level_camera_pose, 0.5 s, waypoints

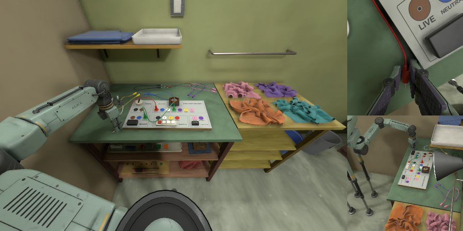R -318 494 431, 0 100 0, 82 0 -57, 15. Base. Camera 514, 0 69 73, 100 0 0
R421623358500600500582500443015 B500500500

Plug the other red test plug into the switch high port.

R420620358500600500582500443012
